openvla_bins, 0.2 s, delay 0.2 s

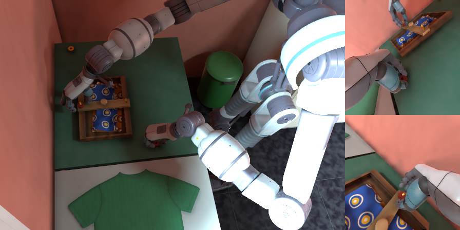R -395 -46 1469, -10 50 86, -89 34 -31, 44, tips 21 25 153, 34 89 155, 9 89 154. L -69 116 1466, -10 50 86, 100 6 8, 14, tips 21 -38 154, 34 -71 155, 8 -72 154. Base. Camera 1349, 11 -50 -86

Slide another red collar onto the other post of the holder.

129 125 123 128 128 128 94 128 128 128 128 128 128 128 128 128 129 125 123 128 128 128 0 128 128 128 128 128 128 128 128 128 128 128 128
